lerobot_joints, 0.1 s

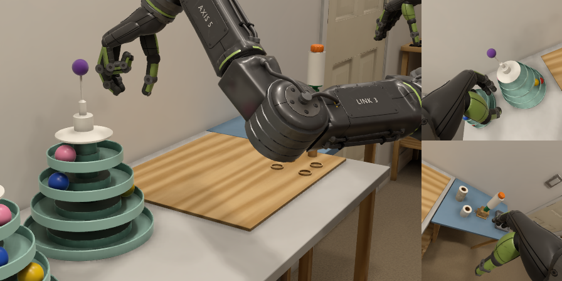R joints 94 63 -56 106 -103 97 -142, 477 -316 295, 0 0 -100, 100 0 0, 96, tips 15 -12 123, 21 106 124, 4 106 125, -13 107 122, -28 104 102. L joints 99 86 -58 92 70 -100 30, 392 572 307, -1 -1 -100, -83 -55 1, 35, tips 15 -22 124, 24 -72 125, 6 -72 125, -10 -40 66, -21 -39 59. Torso joints 318. Base. Camera -482 1141 543, 73 -62 -30, -65 -76 1
{"right_j1.pos": 93.9, "right_j2.pos": 62.9, "right_j3.pos": -56.1, "right_j4.pos": 105.7, "right_j5.pos": -103.0, "right_j6.pos": 97.5, "right_j7.pos": -142.4, "right_grip.pos": 100, "right_thumb_x.pos": 14.9, "right_thumb_y.pos": -12.0, "right_thumb_z.pos": 123.1, "right_index_x.pos": 21.1, "right_index_y.pos": 105.6, "right_index_z.pos": 124.2, "right_middle_x.pos": 3.9, "right_middle_y.pos": 106.3, "right_middle_z.pos": 125.3, "right_ring_x.pos": -12.5, "right_ring_y.pos": 106.7, "right_ring_z.pos": 121.6, "right_little_x.pos": -28.1, "right_little_y.pos": 104.4, "right_little_z.pos": 102.2, "left_j1.pos": 98.9, "left_j2.pos": 86.4, "left_j3.pos": -58.1, "left_j4.pos": 92.1, "left_j5.pos": 69.7, "left_j6.pos": -100.4, "left_j7.pos": 30.1, "left_grip.pos": 36, "left_thumb_x.pos": 15.0, "left_thumb_y.pos": -22.0, "left_thumb_z.pos": 124.5, "left_index_x.pos": 24.2, "left_index_y.pos": -71.9, "left_index_z.pos": 125.4, "left_middle_x.pos": 6.0, "left_middle_y.pos": -72.0, "left_middle_z.pos": 125.3, "left_ring_x.pos": -9.8, "left_ring_y.pos": -40.2, "left_ring_z.pos": 66.2, "left_little_x.pos": -21.4, "left_little_y.pos": -38.9, "left_little_z.pos": 59.4, "t1.pos": 317.8, "forward.pos": 0.0, "left.pos": 0.0, "turn_left.pos": 0.0}

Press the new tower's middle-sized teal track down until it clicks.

{"right_j1.pos": 93.9, "right_j2.pos": 62.9, "right_j3.pos": -56.1, "right_j4.pos": 105.7, "right_j5.pos": -103.0, "right_j6.pos": 97.5, "right_j7.pos": -142.4, "right_grip.pos": 100, "right_thumb_x.pos": 14.9, "right_thumb_y.pos": -12.0, "right_thumb_z.pos": 123.1, "right_index_x.pos": 21.1, "right_index_y.pos": 105.6, "right_index_z.pos": 124.3, "right_middle_x.pos": 3.9, "right_middle_y.pos": 106.3, "right_middle_z.pos": 125.3, "right_ring_x.pos": -12.6, "right_ring_y.pos": 106.7, "right_ring_z.pos": 121.6, "right_little_x.pos": -28.2, "right_little_y.pos": 104.3, "right_little_z.pos": 102.2, "left_j1.pos": 98.8, "left_j2.pos": 85.9, "left_j3.pos": -58.1, "left_j4.pos": 92.2, "left_j5.pos": 69.9, "left_j6.pos": -100.4, "left_j7.pos": 30.3, "left_grip.pos": 36, "left_thumb_x.pos": 15.0, "left_thumb_y.pos": -21.4, "left_thumb_z.pos": 124.5, "left_index_x.pos": 24.2, "left_index_y.pos": -72.3, "left_index_z.pos": 125.4, "left_middle_x.pos": 6.0, "left_middle_y.pos": -71.9, "left_middle_z.pos": 125.3, "left_ring_x.pos": -9.8, "left_ring_y.pos": -40.2, "left_ring_z.pos": 66.0, "left_little_x.pos": -20.9, "left_little_y.pos": -38.9, "left_little_z.pos": 59.3, "t1.pos": 317.8, "forward.pos": 0.0, "left.pos": 1.0, "turn_left.pos": 0.3}
